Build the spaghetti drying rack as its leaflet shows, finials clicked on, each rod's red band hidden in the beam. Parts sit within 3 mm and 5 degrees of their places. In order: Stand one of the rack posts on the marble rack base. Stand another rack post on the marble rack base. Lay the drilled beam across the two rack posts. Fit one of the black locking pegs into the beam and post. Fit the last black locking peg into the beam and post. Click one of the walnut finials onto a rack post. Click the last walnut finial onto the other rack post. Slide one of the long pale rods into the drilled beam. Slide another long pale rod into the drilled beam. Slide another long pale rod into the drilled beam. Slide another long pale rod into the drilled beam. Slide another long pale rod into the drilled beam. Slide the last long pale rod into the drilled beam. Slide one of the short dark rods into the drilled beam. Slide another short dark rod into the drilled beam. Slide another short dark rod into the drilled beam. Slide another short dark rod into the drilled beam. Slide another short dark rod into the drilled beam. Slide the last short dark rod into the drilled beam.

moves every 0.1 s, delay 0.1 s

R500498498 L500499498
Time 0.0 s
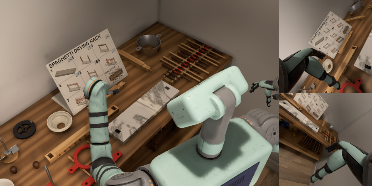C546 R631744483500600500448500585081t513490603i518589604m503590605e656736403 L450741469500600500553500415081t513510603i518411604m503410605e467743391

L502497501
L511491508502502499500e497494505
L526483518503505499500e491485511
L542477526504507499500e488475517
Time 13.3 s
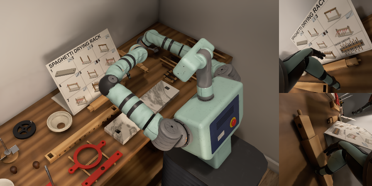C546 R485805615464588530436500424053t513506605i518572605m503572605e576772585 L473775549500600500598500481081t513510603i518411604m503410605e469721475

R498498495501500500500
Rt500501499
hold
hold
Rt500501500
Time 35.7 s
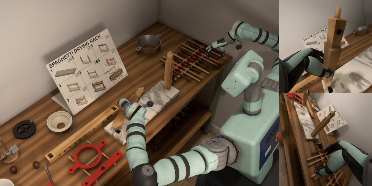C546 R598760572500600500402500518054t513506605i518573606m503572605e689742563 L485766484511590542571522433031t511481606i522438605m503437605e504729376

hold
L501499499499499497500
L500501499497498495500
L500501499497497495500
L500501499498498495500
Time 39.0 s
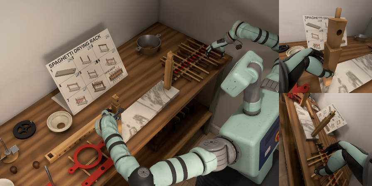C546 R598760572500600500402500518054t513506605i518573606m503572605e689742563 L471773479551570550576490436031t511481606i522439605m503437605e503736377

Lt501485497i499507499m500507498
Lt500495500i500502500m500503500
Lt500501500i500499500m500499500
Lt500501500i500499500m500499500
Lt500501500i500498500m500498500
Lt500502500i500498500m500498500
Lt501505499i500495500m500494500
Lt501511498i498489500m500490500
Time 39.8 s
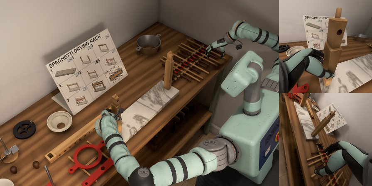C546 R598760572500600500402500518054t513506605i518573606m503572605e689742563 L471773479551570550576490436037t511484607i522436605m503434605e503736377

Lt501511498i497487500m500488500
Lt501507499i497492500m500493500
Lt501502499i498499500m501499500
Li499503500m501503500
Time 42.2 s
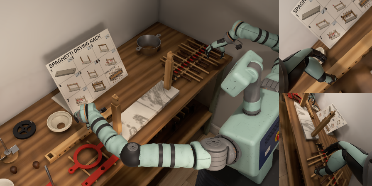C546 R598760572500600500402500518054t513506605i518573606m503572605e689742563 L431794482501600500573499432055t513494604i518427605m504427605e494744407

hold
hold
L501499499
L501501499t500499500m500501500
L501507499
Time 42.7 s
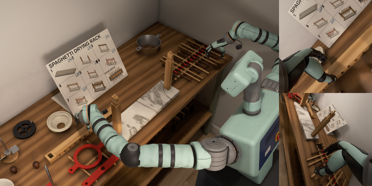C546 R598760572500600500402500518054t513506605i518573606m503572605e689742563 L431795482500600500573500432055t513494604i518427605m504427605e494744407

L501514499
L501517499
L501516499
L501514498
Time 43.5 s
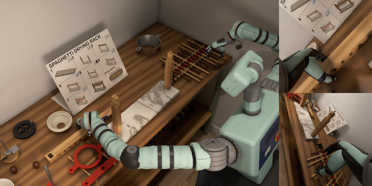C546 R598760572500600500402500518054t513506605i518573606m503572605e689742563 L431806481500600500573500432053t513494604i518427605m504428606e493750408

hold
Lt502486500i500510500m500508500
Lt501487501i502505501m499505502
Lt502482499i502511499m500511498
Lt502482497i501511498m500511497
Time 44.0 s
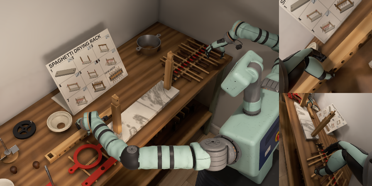C546 R598760572500600500402500518054t513506605i518573606m503572605e689742563 L431806481500600500573500432037t514483605i519434606m503434606e493750408

Lt501482497i500511498m500511497
Lt499482497i500511498m500511497
Lt498482497
Lt497482497
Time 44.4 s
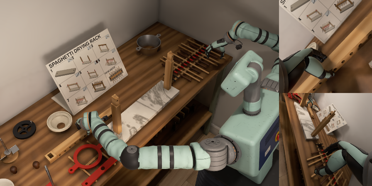C546 R598760572500600500402500518054t513506605i518573606m503572605e689742563 L431806481500600500573500432035t514483606i520436605m503436605e493750408

hold
hold
hold
L501488499
L501476500e500488502
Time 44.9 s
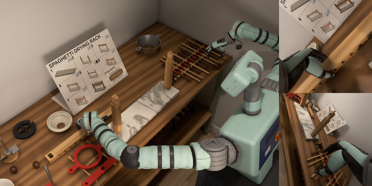C546 R598760572500600500402500518054t513506605i518573606m503572605e689742563 L431806481500600500573499432035t513484606i521436605m503436605e493749408

L499466502
L498458505
L496452512
L495448519
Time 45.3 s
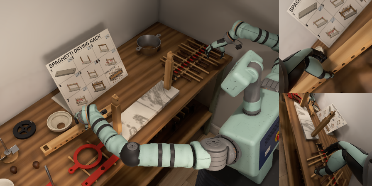C546 R598760572500600500402500518054t513506605i518573606m503572605e689742563 L430791483500600500573500432035t510484606i521437605m503436605e494742411

L500449523
L507452524
L515455522500499501500
L523457520
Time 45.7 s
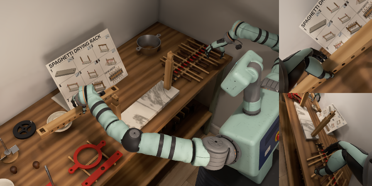C546 R598760573500600500402500518054t513506605i518573606m503572605e689742563 L430770494501600500573500432035t510484606i521437605m503436605e495734422

L531459520e506478510
L538460520500499500500e507477507
L543461519e507477507
R501498499 L546462518500498500500
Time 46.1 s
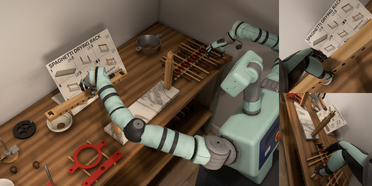C546 R598760572500600500402500518054t513506605i518573606m503572605e689742563 L444753503500600500574500433035t510484606i521437605m503436605e498723424

L549464517
L551466515500499499500
L553469514500499499500
L554471514
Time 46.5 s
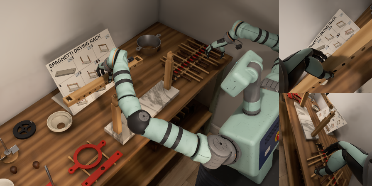C546 R598760573500600500402500518054t513506605i518573606m503572605e689742563 L466739511500600500576500435035t510484606i521438605m503436605e502714426

L555473514
L555475512
L552480509
L547487507
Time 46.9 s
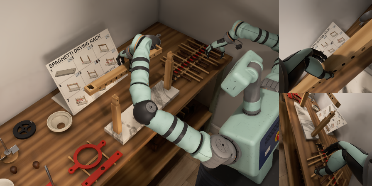C546 R598760573500600500402500518054t513506605i518573606m503572605e689742563 L489728517499600500576500435035t510484606i521438605m503436605e508705431

L536495503
L526502500
L516507498
L508509497
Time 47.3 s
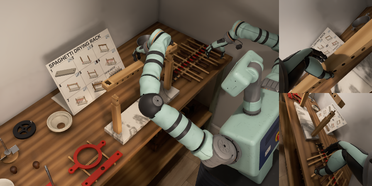C546 R598760573500600500402500518054t513506605i518573606m503572605e689742563 L504728519499600500576500435035t510484606i521438605m503436605e510702432

L503506498
L501501498
hold
hold
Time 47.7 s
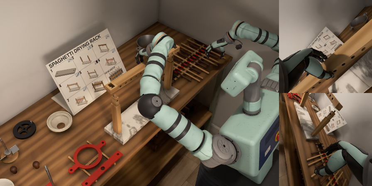C546 R598760573500600500402500518054t513506605i518573606m503572605e689742563 L505730519500600500576500435035t510484606i521438605m503436605e509703432

hold
hold
hold
L500497497
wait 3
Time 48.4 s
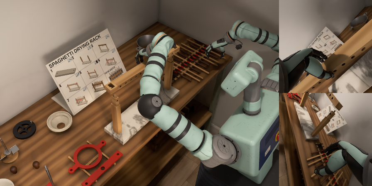C546 R598760573500600500402500518054t513506605i518573606m503572605e689742563 L505730519500600500576500435035t510484606i521438605m503436605e509703431

L500502499499495498500
L500507499497491496500
L501509499498493497500
L501509499
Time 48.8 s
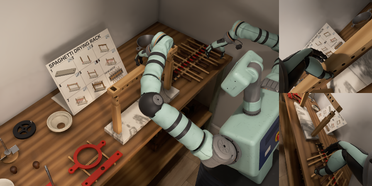C546 R598760573500600500402500518054t513506605i518573606m503572605e689742563 L505734519504600497581495442035t510484606i521438605m503436605e510702433

L500505498500499500500
hold
hold
hold
L501501498
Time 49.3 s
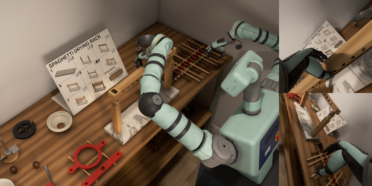C546 R598760573500600500402500518054t513506605i518573606m503572605e689742563 L505735519504600497582495443035t510484606i521438605m503436605e510703433

L501504498500500499500
L501505498
L500504498
L500502498
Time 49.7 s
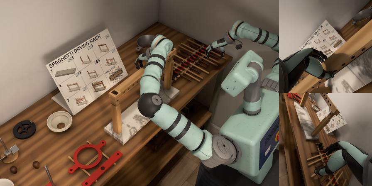C546 R598760573500600500402500518054t513506605i518573606m503572605e689742563 L505738519505600497582494443035t510484606i521438605m503436605e509704433

hold
hold
hold
L501504498
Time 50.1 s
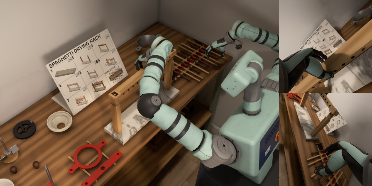C546 R598760573500600500402500518054t513506605i518573606m503572605e689742563 L505739519505600497582494443035t510484606i521438605m503436605e509704433

L501511499
L500515499e497505501
L500515498
L501513498500500501500
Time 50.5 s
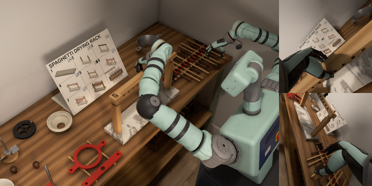C546 R598760573500600500402500518054t513506605i518573606m503572605e689742563 L505745519505600497582494443035t510484606i521438605m503436605e508706433

L501511498
L500505498
hold
hold
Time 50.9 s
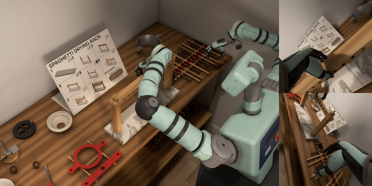C546 R598760573500600500402500518054t513506605i518573606m503572605e689742563 L505749519504600497582495443035t510484606i521438605m503436605e507707433

R492505500500495501500t500502500i500498500m500497500 L501499498t501486498i499507499m500508498
R483512502500489501500t500508500i500493500m500492500 Lt500495500i500502500m500503500
R478514504500487501500t500511500i500489500m500488500 L500499499t500501500i500499500m500499500
R477513506500488502500t500511500i500489500m500488500e483483507 Lt500501500
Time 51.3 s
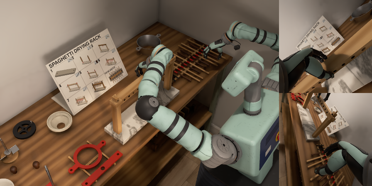C546 R593764573500600499400500507045t513510605i518568606m503567605e686736564 L505749519504600497582495443036t509485606i521437605m503436606e507707433

R478513508500488503500t500510500i500488500m500489500e478513515 Lt500501500i500498500m500498500
R474515508500486503500t500509500i500494500m500495500e468543523 Lt500502500i500497500m500498500e500501502
R463521509500480503500t500504500i500494500m500496500 Lt501505499i500494500m500494500
R452525511499475503500t500502500i500498500m500499500 L500495498t502510498i499490500m500490499
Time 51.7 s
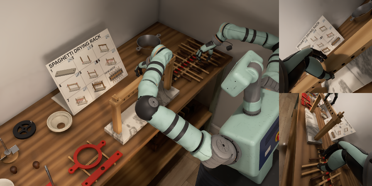C546 R581771577497600498401497486021t513522605i518556606m504556605e672749572 L505749519504600497582495443041t509487606i521434605m503433606e507707433

R448526512500474503500t500505498i500494498m500497499 L499486498i498490500m500490500
R449526510501474503500t500502500i500499500m500499500 L499479497t502505499i498495500m500495500
R456526509501477503500t500507499i500496499m500498500 L500481493i498500500m500501500
R465526507500480503500t501512497i500492498m500496499 L500485487t501499500i499502500m501503500
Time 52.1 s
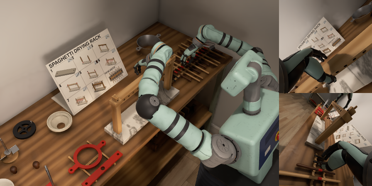C546 R559783583495600495414493449015t513526604i518552605m504553605e642764575 L505743519504600497582495443059t512496604i519424605m503423606e508705432

R476528505500482502500t500499500i500502500m500501500 L500486475500501500500
R485528503501484502500 L500487463500503500500
R492523500501488502500m500502501 L502492453501507500500m500501500
R498515499501493501500 L502499446501512500500
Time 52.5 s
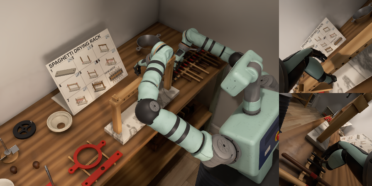C546 R549796585494599492431490428013t513527604i518553605m504554605e628768572 L505739507504600497580496440056t512495604i518426605m504426606e506703417

R500506499501497501500 L499508441500515500500
L495516438500516500500
L489521439500516500500
L484523441500516500500
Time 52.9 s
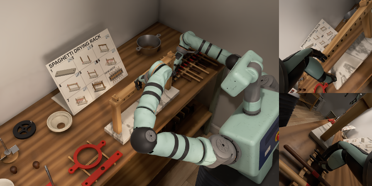C546 R549799585493599492434489425015t513526604i518554605m504554605e627769571 L504744482502600499565498424056t512495604i518426605m504426606e505713387

L481525442500517500500
L480525445500516501500
L481522451501514501500
L484517459500512500500
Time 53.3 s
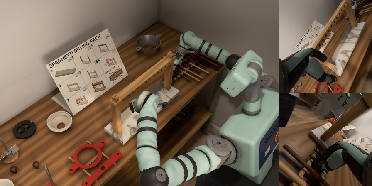C546 R549799585493599492434489425015t513526604i518554605m504554605e627769571 L496755457500600500545500411056t512495604i518426605m504426606e518722361

L489511470500509500500
L494506482500505500500
L498502492
L500499497499501500500
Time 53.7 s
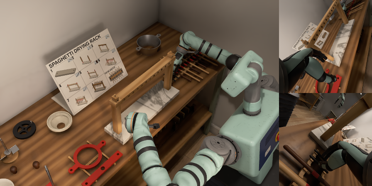C546 R549799585493599492434490425015t513526604i518554605m504554605e627769571 L491760446501600501534501406056t512495604i518426605m504426606e524723355

hold
hold
hold
hold
L502499501
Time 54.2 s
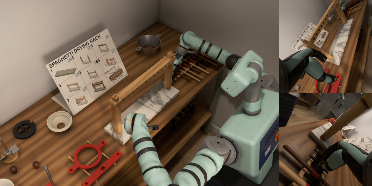C546 R549799585493599492434490425015t513526604i518554605m504554605e627769571 L491760446501600500534500406056t512495604i518426605m504426606e524723355

hold
L502498501
hold
hold
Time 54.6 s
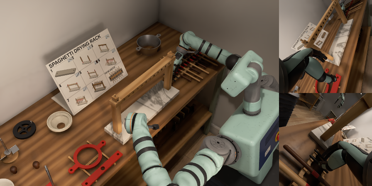C546 R549799585493599492434490425015t513526604i518554605m504554605e627769571 L492760446501600500534500406056t512495604i518426605m504426606e524723355

R502506500 L501499499
R502513500
R502514500
R501511500
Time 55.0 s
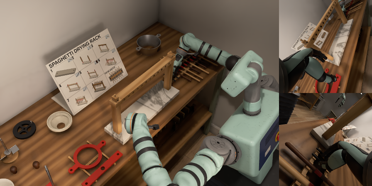C546 R549804585493599492434490425015t513526604i518554605m504554605e627771570 L492760446501600500534500406056t512495604i518426605m504426606e524723355

R501505500500501499500
hold
R501498499500500500500
hold
hold
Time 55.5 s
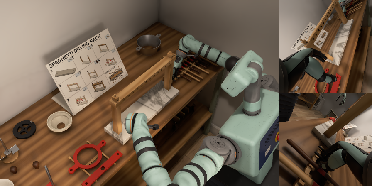C546 R549805585494599492434490426015t513526604i518554605m504554605e627772570 L491760446501600500534500406056t512495604i518426605m504426606e524723355

hold
Rt500502500i501497500m500497500
hold
Rt500503500
Rt500503500i500498500m500497500
Rt500503500i499498500
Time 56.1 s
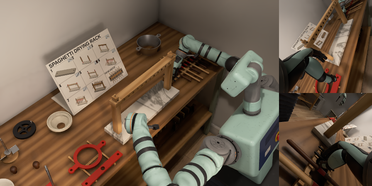C546 R549805585494599492434490426010t513528604i519551605m504550605e627772570 L492760446501600500534500406056t512495604i518426605m504426606e524723355

Rt500504500i499498500m500497500
Rt500504500i500498500
Rt500504500i500498500m500497499
Rt500505499i500498500m500496499
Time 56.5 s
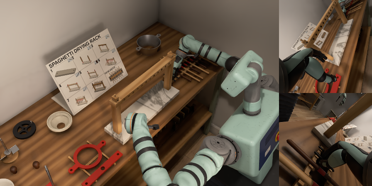C546 R549805585494599492434490426006t513531605i518549605m503549606e627772570 L492760446501600500534500406056t512495604i518426605m504426606e524723355

Rt500507498i500498500
Rt500508498m500496499
Rt499509498m500495498
R501498499
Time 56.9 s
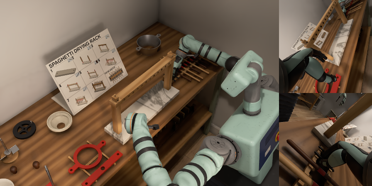C546 R549805585494599492434490426004t513532605i518549606m503548606e627772570 L492760446501600500534500406056t512495604i518426605m504426606e524723355

R501490499
R502482499
R504477495
R507475489
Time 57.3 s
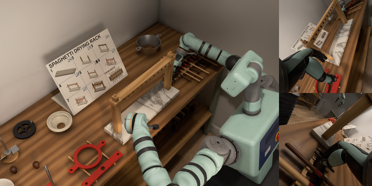C546 R549799584493599492434490426004t512533605i518550606m503548606e628770571 L491760446501600500534500406056t512495604i518426605m504426606e524723355

R512470480
R515466471
R518464466499499500500
R519465464499498500500
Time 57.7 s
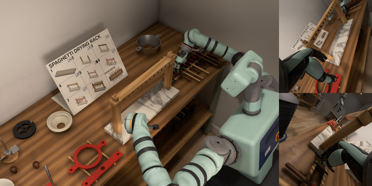C546 R555786573493600493434490426004t513533605i518550606m503548606e638765574 L492760446501600500534500406056t512495604i518426605m504426606e524723355

R518466462
R517466462
R514468463
R510470465
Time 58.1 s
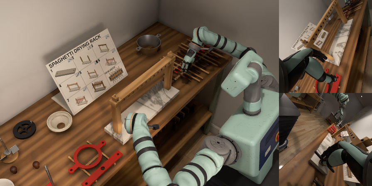C546 R563772557493600493435491425004t513533605i518550606m503548606e645759576 L492760446501600500534500406056t512495604i518426605m504426606e524723355

R504469470499499500500
R497467475
R490463479
R486460482
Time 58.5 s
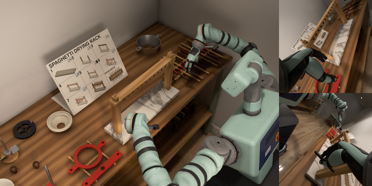C546 R561757546494600493435490424004t513533605i518550606m503548606e640751576 L492760446501600500534500406056t512495604i518426605m504426606e524723355

R485464488
R486471492
R489481497
R492489501
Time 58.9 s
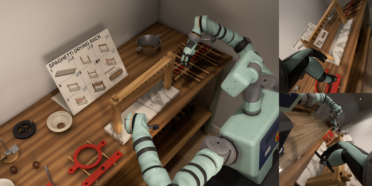C546 R556746542494600493435490424004t513533605i518550606m503548606e633744576 L491760446501600500534500406056t512495604i518426605m504426606e524723355

R496495502
hold
hold
hold
R499499502499497500500
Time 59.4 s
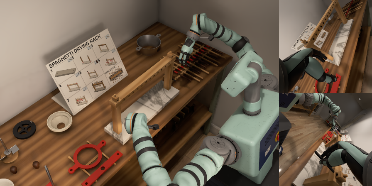C546 R554744543494599492435490424004t513533605i518550606m503548606e630742575 L491760446501600500534500406056t512495604i518426605m504426606e524723355

R497500504498494499500
R497500504499494499500
R498499503500495500500
R500498502500497500500
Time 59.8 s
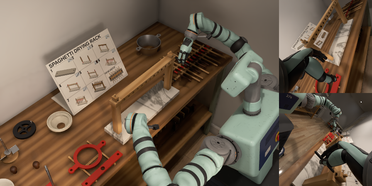C546 R552745544495599490441489420004t513533605i518550606m503548606e626742574 L491760446501600500534500406056t512495604i518426605m504426606e524723355

hold
hold
hold
hold
R499500501
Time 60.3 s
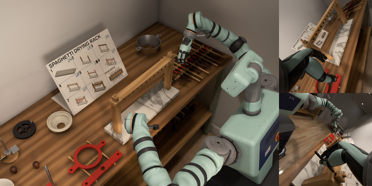C546 R552745545496599490442489419004t513533605i518550606m503548606e626742574 L492760446501600500534500406056t512495604i518426605m504426606e524723355

R498500502
R497500503
R497500503
R497500503
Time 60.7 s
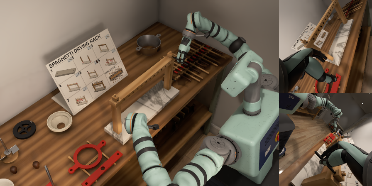C546 R550745546496599490442489419004t513533605i518550606m503548606e625742574 L491760446501600500534500406056t512495604i518426605m504426606e524723355

R497499503
R498498504
R498498504
R497499503500500500500
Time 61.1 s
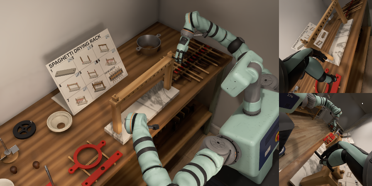C546 R549745547496599490442489419004t512533605i518550606m503548606e623742573 L491760446501600500534500406056t512495604i518426605m504426606e524723355

R497499503
R497498504
R497498504500500500500
R497498503
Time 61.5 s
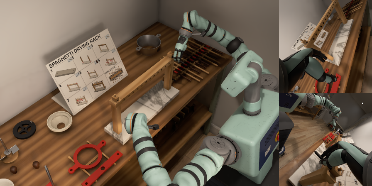C546 R547745549496599490442489419004t513533605i518550606m503548606e621742573 L491760446501600500534500406056t512495604i518426605m504426606e524723355

R497498503
R498498503500500499500
R499499502
hold
